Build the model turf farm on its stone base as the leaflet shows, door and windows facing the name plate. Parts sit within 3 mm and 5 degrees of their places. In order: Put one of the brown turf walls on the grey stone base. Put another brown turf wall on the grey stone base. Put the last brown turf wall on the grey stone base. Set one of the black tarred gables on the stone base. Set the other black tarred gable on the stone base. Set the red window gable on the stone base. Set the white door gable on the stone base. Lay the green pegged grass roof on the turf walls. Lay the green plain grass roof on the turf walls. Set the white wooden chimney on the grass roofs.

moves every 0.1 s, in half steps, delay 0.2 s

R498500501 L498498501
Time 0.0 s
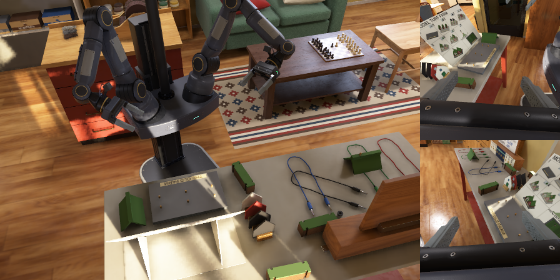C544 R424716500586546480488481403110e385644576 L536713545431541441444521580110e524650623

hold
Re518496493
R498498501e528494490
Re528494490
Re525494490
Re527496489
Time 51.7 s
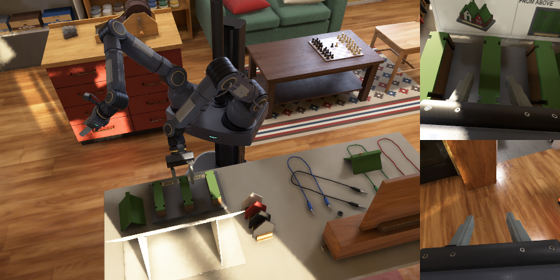C544 R359735513423564500500500600056e394663582 L466767462515573434402500478056e507665503

L503420497
L503424495
L502434493
L504442492
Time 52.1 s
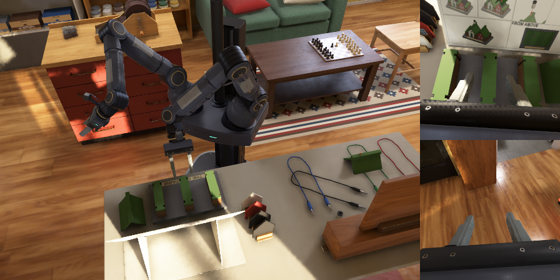C544 R359735513423564500500500600056e394663582 L467750461515574434402500478056e517657508

L503462495
L503482497
hold
hold
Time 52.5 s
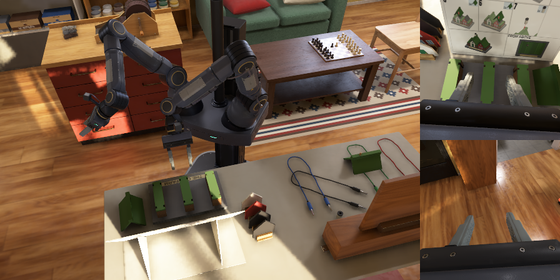C544 R359735513423564500500500600056e394663582 L467740460515574434402500478056e523654511

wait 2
B500501501
B499506506
B497514514
B494524523
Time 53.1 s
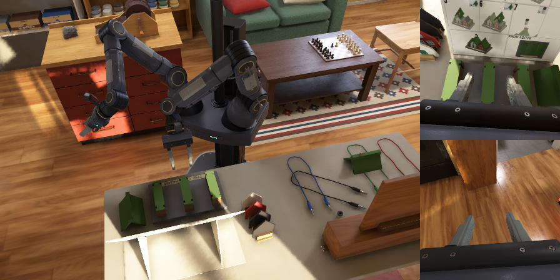C544 R360735512423564500500500600056e394663582 L467740460515574434403500478056e523654511

B491533532
B489541540
B487548548
B486554554
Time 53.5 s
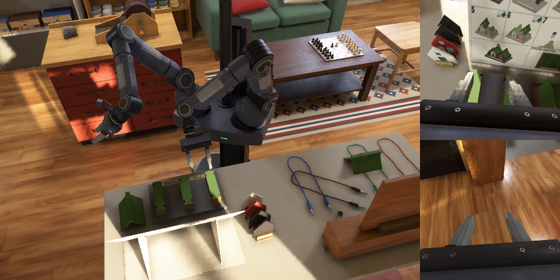C544 R378735499424564494492500600056e405663573 L490740455520574435405500470056e538654511

B484559558
B483562562
B482564565
B481564564
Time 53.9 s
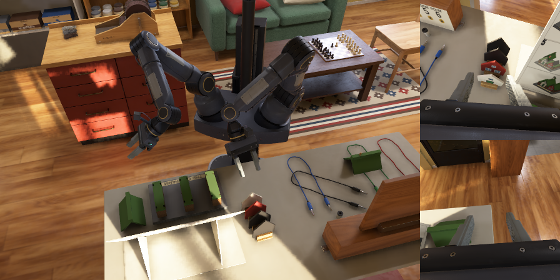C544 R420735476426564481475500597056e432663554 L537740451531574440411500454056e574654515

B481565564
B483562562
B484558559
B485553553
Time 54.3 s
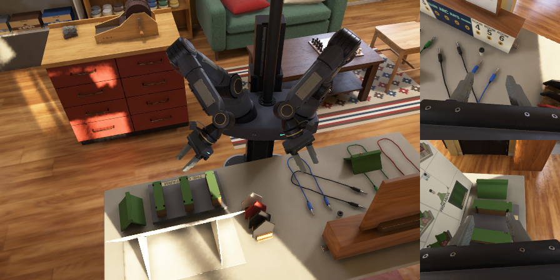C544 R473735458431564467457500590056e469663538 L592740458542574447422500438056e615654527

B487548548
B490540539
B492531531
B494523523
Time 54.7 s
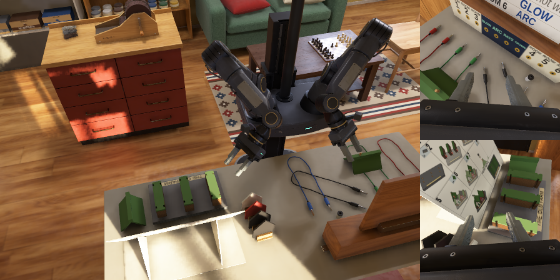C544 R517735452437564456443500582056e502663530 L635740470550574454433500426056e648654543

B497513513
hold
hold
hold
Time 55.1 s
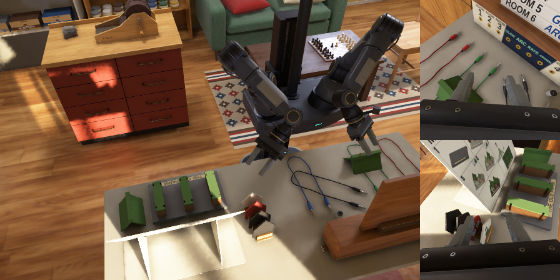C544 R533735452439564453438500579056e517663528 L650740477552574457437500422056e662654552

hold
hold
hold
hold
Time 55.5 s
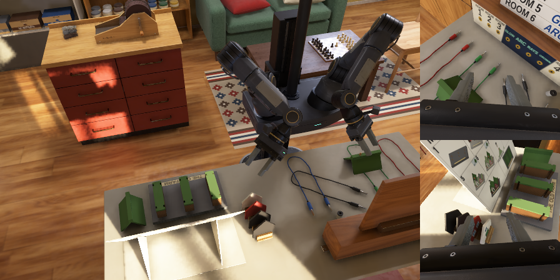C544 R532735451440564453438500579056e517663528 L650740477553574457437500422056e662654552

R512494496500506500472 L500492510500506500490
R523494484498512501500 L501484517500514500500
R529504469498516501500 L508488519499522498500
R526516456498520501500 L514500517499526498500
R526528446500526503500 L519506518499532498500
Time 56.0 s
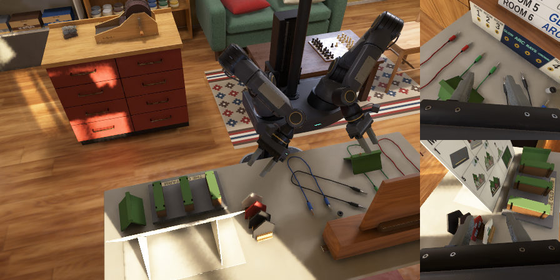C544 R535735450437564455442500581056e519665524 L649738478550573455433500426048e663653555

R525534439498528504500 L522510518498534501500
R524538440497526503500 L525512518498534501500
R519542444497522503500 L522512518499536498500
R511544453497520503500 L518510516499536498500
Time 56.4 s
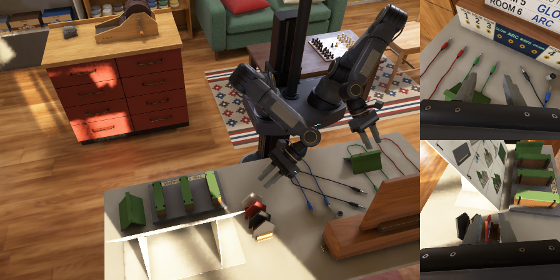C544 R540741438429563468459499591028e528677507 L653739482539573443418500443046e670650564

R504542466498514501500 L514510514500536500500
R498536478498508501500 L513508516498536501500
R493528488 L511508514498536501500
R495516497 L510508512500536500500
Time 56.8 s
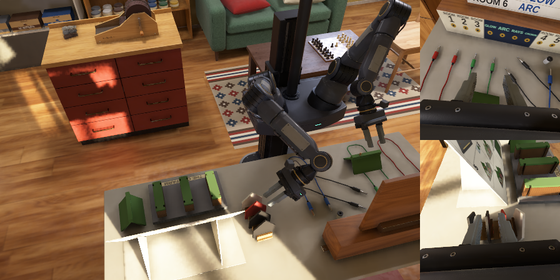C544 R543750427424562479473500596028e539690496 L657742485522572434405500468046e676649574

L510508512499536498500
L510506512497536500500
L507506512498536501500
L507508512500536500500
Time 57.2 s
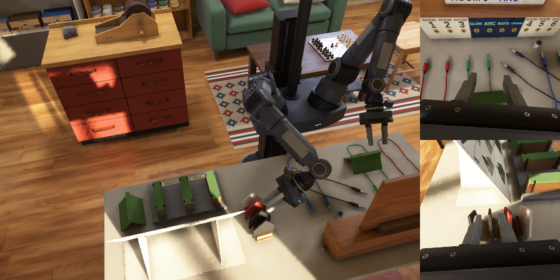C544 R542755425424561480474500597028e540693494 L660744487504571430400500495046e679648581

L507506512500536500500
L507506512498534501500
L506504513498534501500
L506506513500536500500
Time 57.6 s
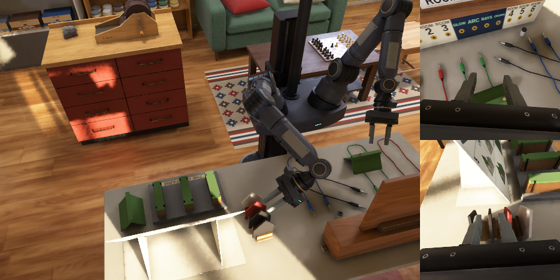C544 R542755425424561479474500597028e540693495 L661746490484571431403500523046e681648585

L504506512500536500500
L504506512500536500500
L506506513498536501500
L506506513498536501500
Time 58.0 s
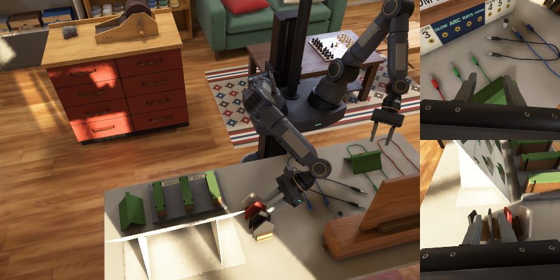C544 R542754425424561479474500597028e540693495 L663747492466570438412500548046e683649584

L506506513500536500500
L504508515500536500500
L504508515500536500500
L504510515501536502500
